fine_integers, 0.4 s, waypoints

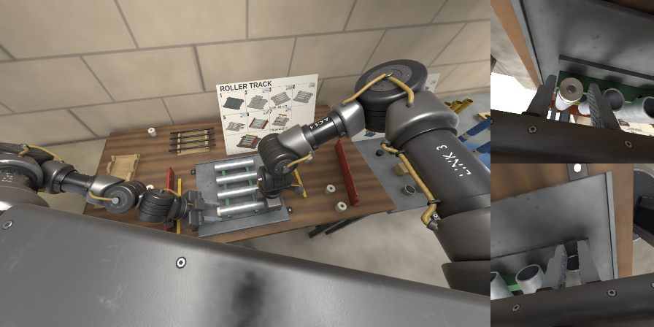R 351 -25 49, 0 0 -100, -93 -36 0, 16. L 286 147 55, 25 -66 -71, 93 36 0, 44. Base. Head 10 57. Camera 119 12 666, 53 10 -84, 18 -98 0
35139,-2531,4870,25911,-17731,-36,1634,28575,14685,5481,13796,20099,-5719,4355,0,0,0,1808,9995

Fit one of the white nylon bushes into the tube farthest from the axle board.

35118,-2501,4874,25915,-17721,-33,1631,28135,16445,6507,13786,20083,-5737,4755,0,2,1,1725,9931
